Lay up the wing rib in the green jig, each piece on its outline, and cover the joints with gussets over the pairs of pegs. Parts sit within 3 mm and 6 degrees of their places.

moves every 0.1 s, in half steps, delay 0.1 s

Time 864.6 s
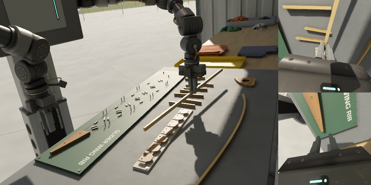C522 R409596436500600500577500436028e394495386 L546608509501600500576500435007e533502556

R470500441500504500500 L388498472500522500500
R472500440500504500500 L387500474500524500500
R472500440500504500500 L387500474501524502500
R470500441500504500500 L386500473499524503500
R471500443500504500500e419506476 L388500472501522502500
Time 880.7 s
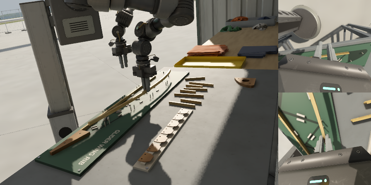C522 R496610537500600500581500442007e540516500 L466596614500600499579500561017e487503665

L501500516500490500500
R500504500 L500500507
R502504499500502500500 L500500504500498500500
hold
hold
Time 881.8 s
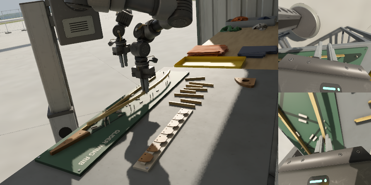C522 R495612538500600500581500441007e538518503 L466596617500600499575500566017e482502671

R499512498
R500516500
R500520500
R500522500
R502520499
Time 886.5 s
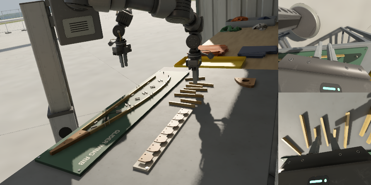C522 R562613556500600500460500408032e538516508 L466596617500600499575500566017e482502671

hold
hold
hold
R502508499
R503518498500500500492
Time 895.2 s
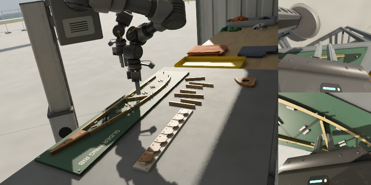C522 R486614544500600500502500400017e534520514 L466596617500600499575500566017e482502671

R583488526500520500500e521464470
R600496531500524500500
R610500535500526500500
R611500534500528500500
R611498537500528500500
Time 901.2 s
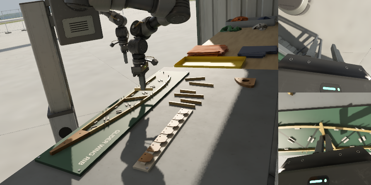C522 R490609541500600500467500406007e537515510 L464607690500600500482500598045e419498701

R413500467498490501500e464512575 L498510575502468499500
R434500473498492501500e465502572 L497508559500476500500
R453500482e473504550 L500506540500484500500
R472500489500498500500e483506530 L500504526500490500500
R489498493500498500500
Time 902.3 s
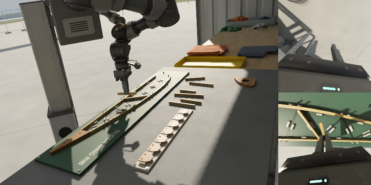C522 R471609534500600500473500404007e528519528 L463610706500600500459500591045e418499701

B507500478
B511500464
R503500498 L506500498 B514499451
L508500497 B517499439
R502500496 B521498431
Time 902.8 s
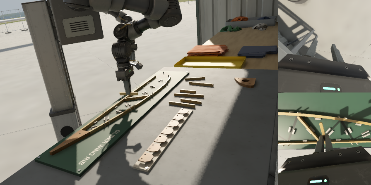C522 R475609531500600500466500406007e531519520 L480610703500600500466501594045e435499701

B523498423
L502500499 B525497415
L503500498 B527497411
L502498496 B528497410
R501502497 B527497410
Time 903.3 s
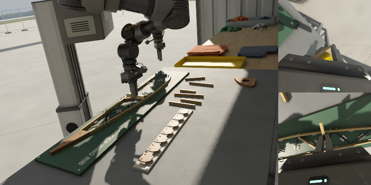C522 R483609518500600500443500418007e535518494 L532610683500600499491501600045e488499693

R499500498500502500500 L499498498502500499500 B527496412
B526497417
B524497424
B522497430
B520497439
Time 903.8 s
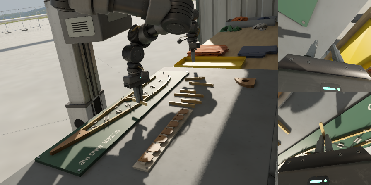C522 R488609501500600500421500438007e530519463 L583610645500600500520500598045e543499668

B517497450
L497498502 B513498462
R498500501500498500500 B510498474
B506498486
L496500505 B501498494
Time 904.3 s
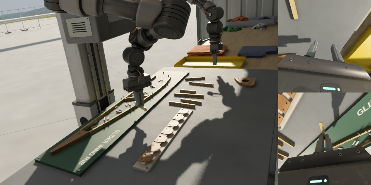C522 R488609491500600500412500453007e522519446 L606610616500600500537500593045e571499645

B495498489
B490499473
L498498497 B484499455
B479499441
L498496494 B475500431
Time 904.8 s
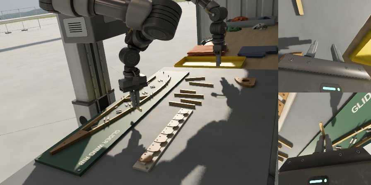C522 R482609491500600500409499459007e513519443 L609610607500600500544500590045e576499638

B473500422
L500498500 B473501421
B475501424
R500500500 B477501431
B481500444
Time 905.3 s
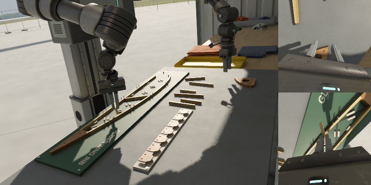C522 R459609493500600500402500482007e478519439 L611610574500600500564500576045e586499613

B486500459
B492500475
R503500501 L500502504
R504500500 L502502503
hold
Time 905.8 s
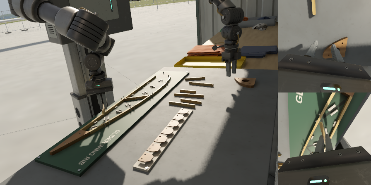C522 R448609496500600500400500495007e460519440 L609610557501600500574500568045e590499598

hold
L498498501
hold
hold
R500500500
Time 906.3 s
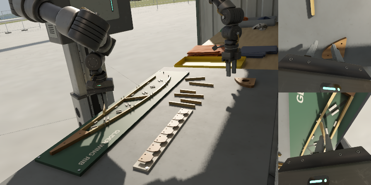C522 R448609496500600500400500494007e460519440 L609610558500600500573500568045e589499600

hold
hold
hold
L507498503500496500500
R498504501 L519500507500492500500
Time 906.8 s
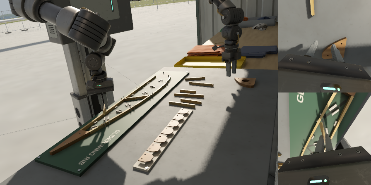C522 R449609496500600500400500494007e460519440 L609610558500600500573500568045e589499600

R499508503 L537502514500486500500
R499510503 L553502521500480500500
R499510503 L568502526500472500500
R498508501 L575506529500470500500
R498506501 L568510526500472500500
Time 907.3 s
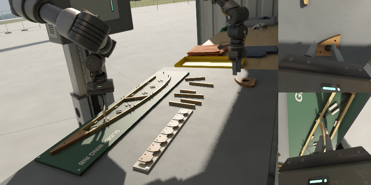C522 R448610496500600500400500494007e460520440 L619610562500600500563500578045e590500598

R498504501 L555512520500478500500
R500504500 L537510514500484500500
R500504500 L524506508
L510504505501496497500
R498502501
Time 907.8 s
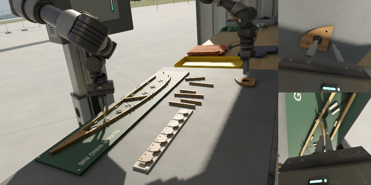C522 R448612497500600500400500494007e459522440 L632613567499600500548501587045e591504592

hold
L500500500500500500500
hold
hold
hold
R497508499509500499500 L499510498
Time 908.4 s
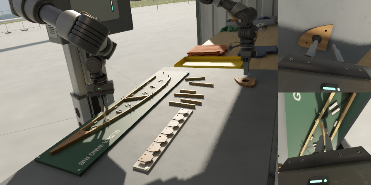C522 R448612497500600500400500494007e459522440 L633613567500600500548500588045e591504592

R496516498517500501500 L501520497
R497522495519500500500 L501530497
R500520493514500500500 L501534497
R500516493 L500536500
R500512493 L501532502
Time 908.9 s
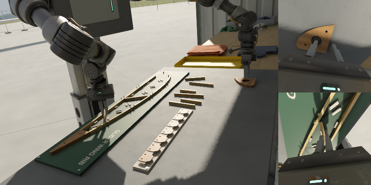C522 R448616496499599511400500494007e447526431 L633619567500600500548500588045e590508589

R502510496499500498500 L502522503
R501512497494500499500 L500512500
R500512500490500499500 L500504500
R498512501486500500500 L499502498500500500460
R500510504486500500500 L500500500501500502460
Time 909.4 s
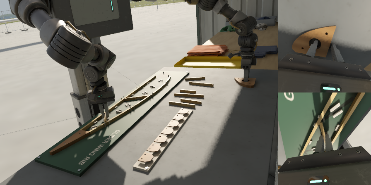C522 R448619495500600508400500494007e446528431 L633624567500600500548500588045e590512586

R500508504488500500500 L500500500500500500460
R501504502493500500500 L498498501500500500470
L498498501
hold
hold
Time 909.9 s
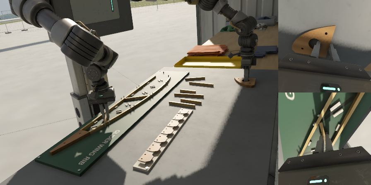C522 R448620496500600500400500494007e453529438 L633624567500600500548500588028e590512586

hold
hold
R499502498499500498510
hold
hold
R500502500498500501500
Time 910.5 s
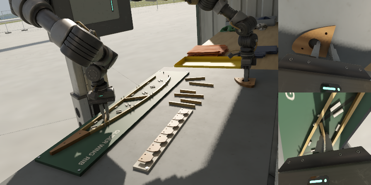C522 R448620496501600500400501494007e453529438 L633624567500600500548500588028e590512586

hold
hold
R498498501 L500496500
R497492499 L500488500
R499484498 L496474498500504500500e503476512
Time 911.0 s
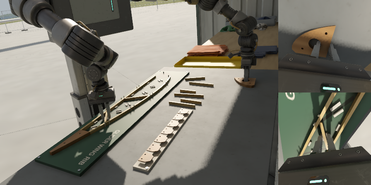C522 R448620496500600500400500494017e453529439 L633624567500600500548500588028e590512586

R499472498 L489458493500512500500e506460520
R501466497 L477448486500528500500e505452527
R504464491 L462448477500548500500
R512470478500500500515 L449456468500568500500
R520480461 L439468460498580501500
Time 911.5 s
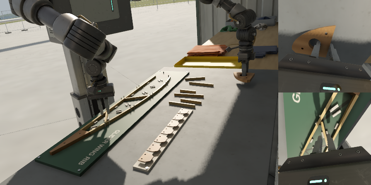C522 R449614495500600500400500494017e456524438 L629614564500600500563500577028e591503592

R527490445 L435482456499586503500
R532496435500498500500 L431492454501588502500
R536498430e455466448 L432498456500590500500
R538498429e456466452 L430498457500590500500
R536498430e458470460 L431500458498588501500
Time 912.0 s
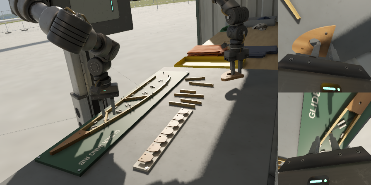C522 R455611481500600500400500493032e448516427 L612610554500600500599500514028e591498594

R536498430500498500500e462474465 L431498458498588501500
R538500429e465478470 L430500457500590500500
R538498429e471476476 L432498456500590500500e504512476
R538498429e476476480 L432498456501590502500
R538500429499498498500e480480484 L432500460501588502500
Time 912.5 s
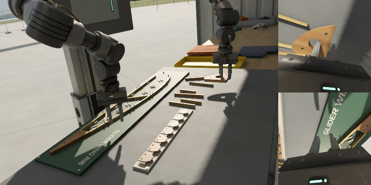C522 R465611464500600500400500492032e439509419 L595609543501600500580499440028e592498589

R537500432e483486487 L433500457498588501500
R536498430e486486490 L433500457498588501500
R538498429500498500500e493482493 L432498456500588500500
R538498429 L432498456500588500500
R536500430 L433500457500588500500
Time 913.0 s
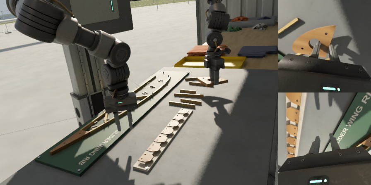C522 R474610446500600500400500491032e435505416 L578609532500600500514500401028e593500577

R536498430 L431500458501590502500
R532498435 L431500458500590500500
R528498447499498498500 L431498458500588500500
R520500461 L430498457500588500500e487518430
R515500474 L432498456500590500500
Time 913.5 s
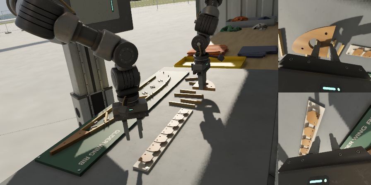C522 R483610429500600500400500490032e436503416 L561609522500600500440500420028e592502560

R508500486500500500500 L438500461500582500500
L448500469500568500500
L462498477500550500500
L474498485500532500500
L486500492500518500500
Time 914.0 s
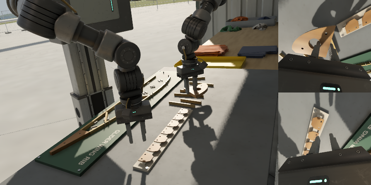C522 R485610425500600500401500490032e437503417 L547609513500600500404500472028e587505543

hold
hold
L500498500
hold
B499500501
B493500511
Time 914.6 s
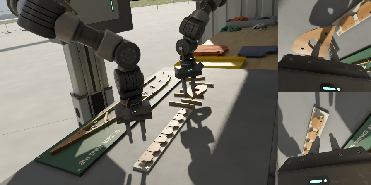C522 R485610426500600500401500490032e437503417 L545609512500600500402500480028e586506541

B483500527
R502496506 B471499544
L500498512 B464498554
B463498556
R498496504 B466499549
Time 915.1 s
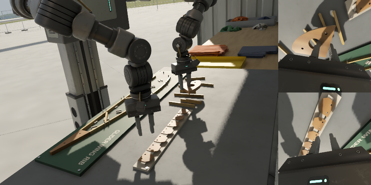C522 R494611441500600500403500478032e447503426 L543610533500600500405500468028e580506568

B475499536
B487500519
L503500489 B497500510
R502506492 L504502491 B501500515
L503502498 B502500531
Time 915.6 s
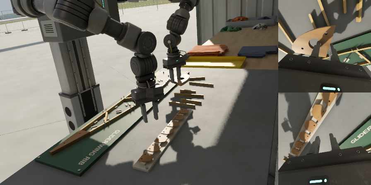C522 R498610457500600500406500467032e454503437 L536609555500600500409500458028e570506593

R502498506 B501500546
L499498510 B500500557
L498498508 B499500565
B500500570
R501500497 B500500574
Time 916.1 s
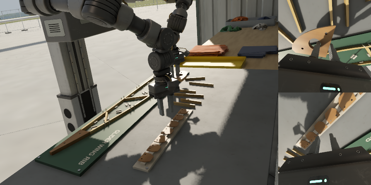C522 R516610472500600500413500451032e476503444 L537609575500600500418500443028e563506618

B500500576
B500500575
B501500571
B501500564
B500500557
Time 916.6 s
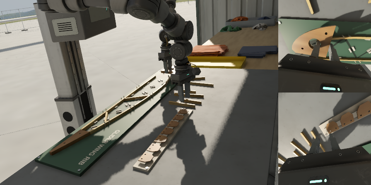C522 R539610501500600500429500429032e507503464 L531609606500600500436500423028e544506655

B500500545
R498500497 B500500532
R498500497 L501498497 B500500519
hold
R500500496 L502500496
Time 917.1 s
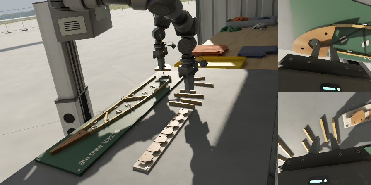C522 R547610520500600500441500420032e521503478 L523609622500600500449500414028e529506672

L500500496
R499500498
hold
hold
R499502503 L498506504
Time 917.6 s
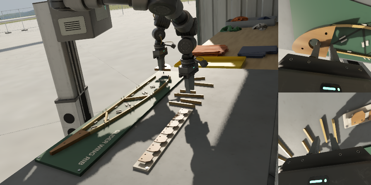C522 R547610519500600500441500420032e521503478 L524609621500600500449500414028e530506672

R501506502 L496510505
R502512503500498500500 L496514505
R502516506 L498512504500498500500
R500514507 L498510504
R500508504 L499506503
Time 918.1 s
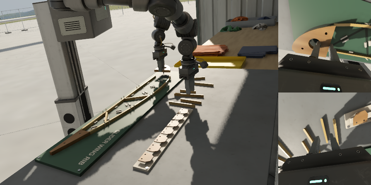C522 R547612520500600500441500419032e521505479 L523612622500600500449500414028e529507672

R499504503
L500502500
hold
R500500500
hold
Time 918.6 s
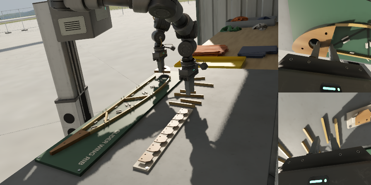C522 R547613521500600500441500419032e521506480 L523613623500600500450500414028e528508673

R500500500
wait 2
R500508496 L502502499
R498518494500500500492 L503506498
R498528494 L503514498500502500500
R501534497 L502518499
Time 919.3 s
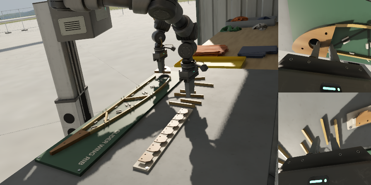C522 R547616520500600500441500419032e521507480 L523614622500600500450500414028e529509673

R502534499 L500520500
R500528500 L499518498
R499518498 L499514498
R499510498 L499512498
R500504500 L499510498
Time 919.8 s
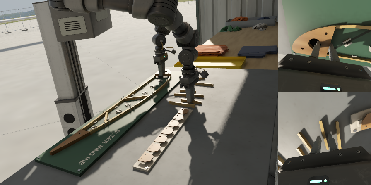C522 R547623520500600500441500419024e520512482 L524618622500600500449500414028e528512672

R500502500500500500476 L497510499
L498510501
L500508500
L500504500
hold
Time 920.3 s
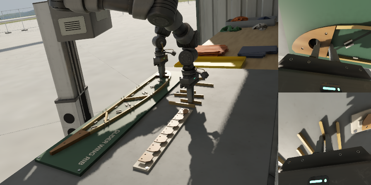C522 R547623520500600500441500419007e520513482 L523621622500600500449500414028e528514671

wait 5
R500498500
hold
hold
hold
L500500500500500500511
hold
hold
hold
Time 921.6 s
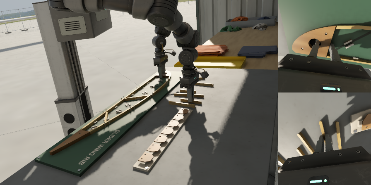C522 R547623520500600500441500419007e520513482 L523621622500600500449500414034e528514671

R500496500 L500498500
R500488500 L500492500
R494476499500498500500 L500482500
R483460499500496500500 L500470500
R465450496500490500500 L502462496
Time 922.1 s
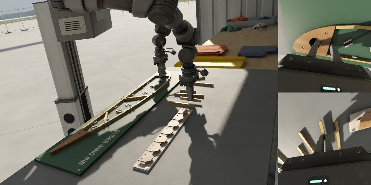C522 R547621520500600500442500419007e521511481 L523619622500600500449500414039e528513671

R440448495500484500500 L508462490
R418458490501480502500e496462460 L521468477500502500493
R400470487501476502500 L536478463
R393484487501472502500 L551486449500502500500
R390494487499472503500 L560494441500504500500e529490437
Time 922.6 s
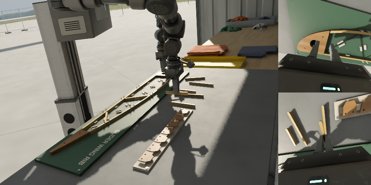C522 R528609518501600500456501410007e520502471 L529611617500600500448500415032e531507669

R390500487498472501500 L565498435e529490430
R391500488500472500500e488524481 L565500435500504500500
R389500489500472500500e486538481 L565500435500504500500
R389500489501472502500 L565500435500504500500
R391500488499472503500 L565498435499504498500
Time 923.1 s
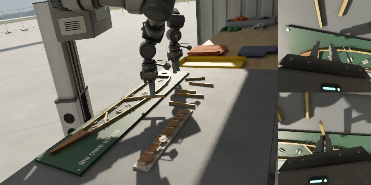C522 R503609515500600500477500403007e517506465 L543611602500600500446500416032e537506652

R391500488498472501500e490556506 L567498434499504498500
R391502488500472500500 L568500436499504498500
R391504488500472500500 L567500437500504500500
R401506489500474500500e508544568 L565500435500504500500
R416510491500478500500 L565502435500504500500
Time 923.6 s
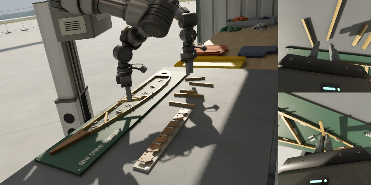C522 R473609512500600501504501400007e514519468 L562610584499600500442499418032e540507632

R437510495498484501500 L563508442501504497500
R458508498498490501500 L552512451
R480506498 L539510464501502497500
R492506498500498500500 L526508477
R497506499 L514504489
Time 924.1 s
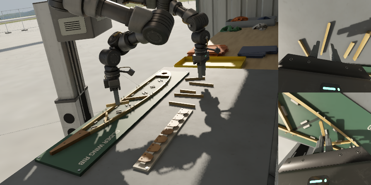C522 R462611511500600500514500401007e515528482 L575612572500600500440500420032e537511609

L504502495
L501502502
L501502502
R500502500
hold
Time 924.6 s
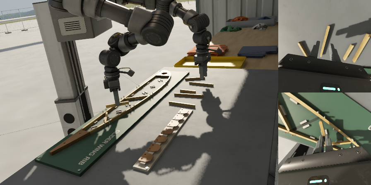C522 R461612511500600500515500401007e514529481 L576613571500600500440500420032e536512606

hold
hold
hold
hold
hold
R498500501499500503500 L499508498
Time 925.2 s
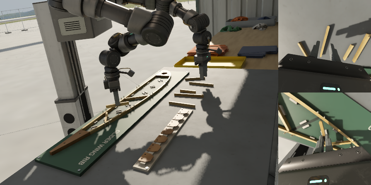C522 R461612511500600500514500401007e514529480 L576613571501600500440500420032e536512606

R496502500499502506500 L499518498498502501492
R496506500498502508500 L497528499
R497510502499500513500 L499534498
R499516503499500513500 L499534498
R503520501500500512500 L499530498
